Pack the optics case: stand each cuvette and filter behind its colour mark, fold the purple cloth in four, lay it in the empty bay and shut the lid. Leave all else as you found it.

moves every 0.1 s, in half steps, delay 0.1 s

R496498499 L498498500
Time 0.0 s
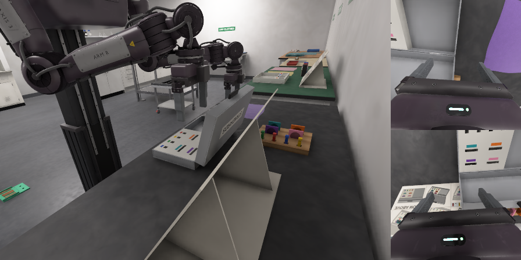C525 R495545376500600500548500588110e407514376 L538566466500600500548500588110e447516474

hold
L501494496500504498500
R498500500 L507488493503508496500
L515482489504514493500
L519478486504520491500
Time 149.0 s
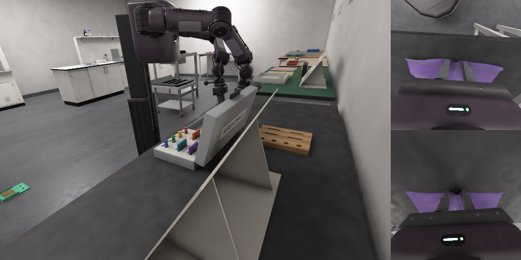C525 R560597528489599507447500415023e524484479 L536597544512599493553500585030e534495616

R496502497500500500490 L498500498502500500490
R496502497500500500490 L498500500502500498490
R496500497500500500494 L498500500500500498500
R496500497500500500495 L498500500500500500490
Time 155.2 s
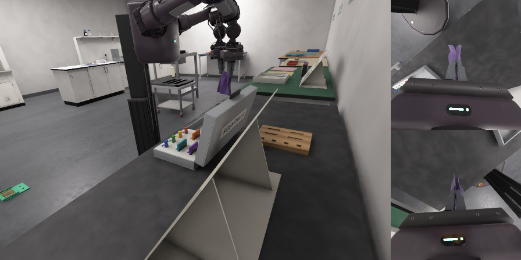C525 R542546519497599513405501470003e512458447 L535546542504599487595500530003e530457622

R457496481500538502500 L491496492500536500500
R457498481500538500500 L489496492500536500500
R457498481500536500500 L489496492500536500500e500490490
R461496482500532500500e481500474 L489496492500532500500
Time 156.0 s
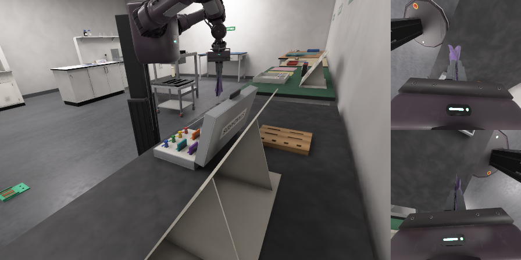C525 R527545512502599514401500514003e504459434 L532545539498599487599500486003e530454619

hold
hold
R496498499
hold
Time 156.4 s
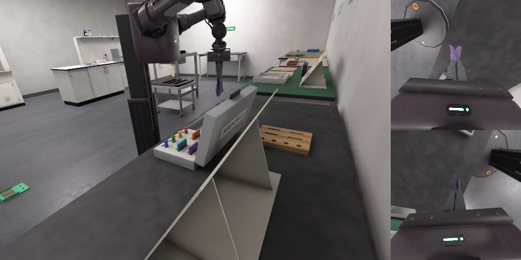C525 R527545512502599514401500514003e504459435 L532545539498599487599500486003e530454619

L498498500
hold
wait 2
B499498496
B495493485
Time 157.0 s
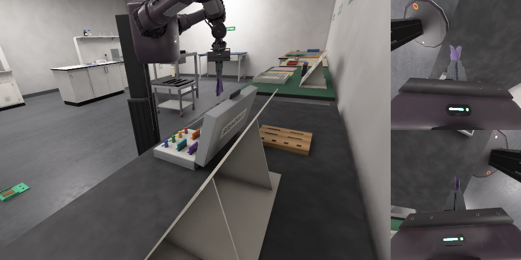C525 R527545512502599514401500514003e503459434 L532545539498599487599500486003e530454619

B488486469
B482479454
B478473443
B475470435
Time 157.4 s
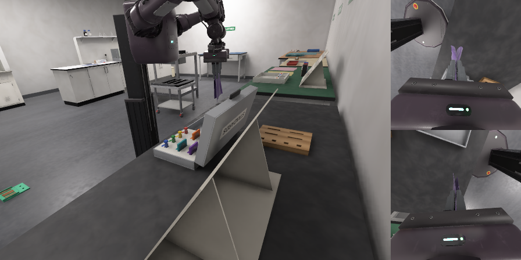C525 R520545501503599513403500523003e489459424 L527545528496599486597501477003e531454606

B474469432
B474470433
B477472439
B480476447
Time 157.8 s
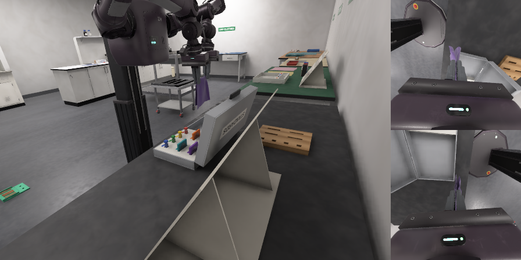C525 R496545472506599513409500542003e451459405 L508545497494599488591500458003e529454575

B485481459
B490488474
B496495489
hold
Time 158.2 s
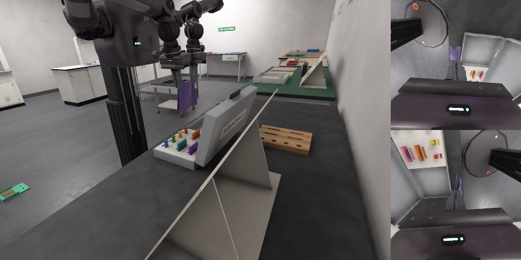C525 R478545458508599512415500553003e426459398 L493544481493599489585500447003e525454556

hold
hold
hold
hold
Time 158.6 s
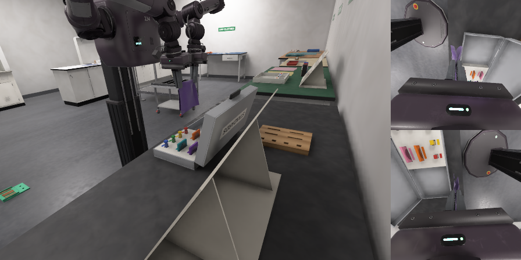C525 R479545459507599511415500553003e425459398 L494545482492599489584501447003e525454555

hold
hold
hold
hold
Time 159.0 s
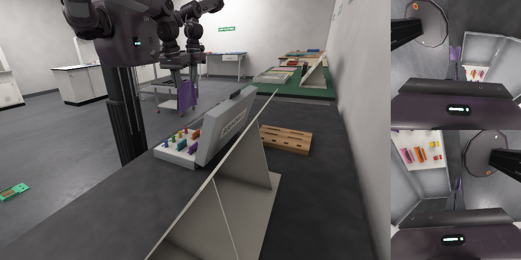C525 R478545458508599512416500554003e425459397 L493545481493599489584500446003e525454555

hold
hold
hold
hold
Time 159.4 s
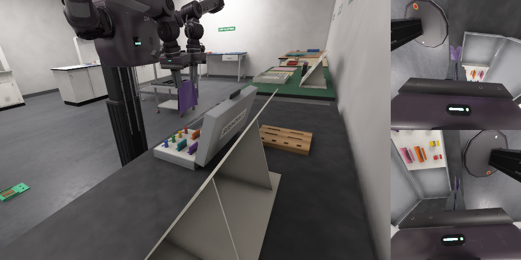C525 R478545458507599512416500554003e425459397 L493545481492599489584500446003e525454555

hold
hold
hold
R500508500 L500508500
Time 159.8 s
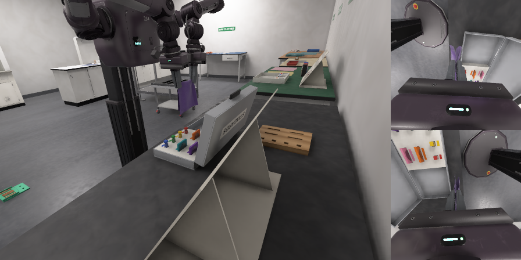C525 R478545458507599512416500554003e425459397 L493545481492599489584500446003e525454555

R502522498 L500522498
R505544497 L503544496
R509562494 L507562493
R517570489 L514572491498500498500
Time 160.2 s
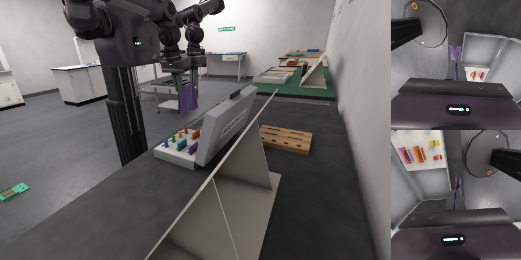C525 R479552458507599512415500553003e427464397 L494552481492599489584500446003e526460552

R524570484499500496500 L521570486496500497500e505534476
R535560479495500493500 L535562479495500493500
R547550471494500491500e522520511 L547550471494500491500
R552546466494500489500 L552546468492500488500
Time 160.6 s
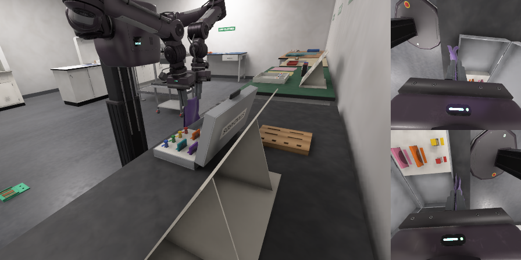C525 R486567453510599510415504553003e432470398 L501567476496599487584496446003e527466548

R554544466492500488500 L554544466492500488500
R552542466492500488500 L554542466492500488500
R549540469492500488500 L551540470492500488500
R547540471493502486500 L547540471492500488500e498524479
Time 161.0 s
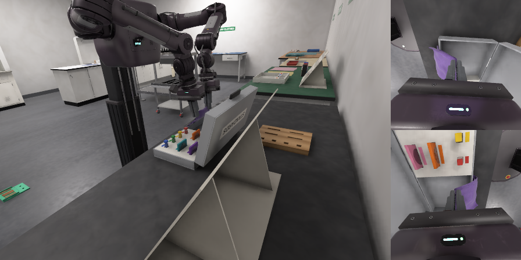C525 R498577445518598505416513553003e435476400 L513577469504598481583486447003e527472543

R544538472495502487500 L544538472492500488500e497520477
R540536473494500489500 L540536475492500488500
R537536477492500490500 L535536477492500490500
R533534480494500491500e516518511 L533534480494500491500
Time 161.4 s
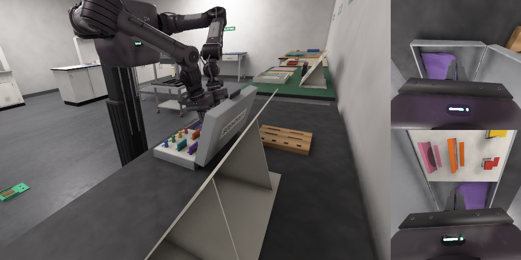C525 R508586439527596499418523552003e438481402 L523586462512596476582477448003e527477539

R528530483496500491500e516516513 L528530483495500493500
R519524486497500493500 L521524486497500495500
R514516493 L514518491
R507506495498500498500 L507506495498500498500
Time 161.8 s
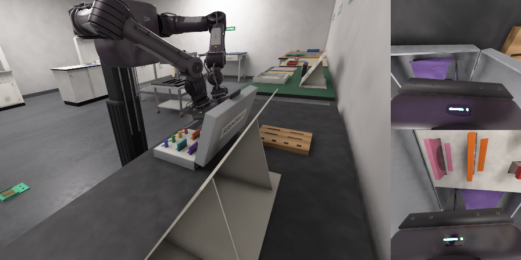C525 R514592436531595497419528552003e440483404 L529592459516595473581472448003e526481537

hold
hold
hold
hold
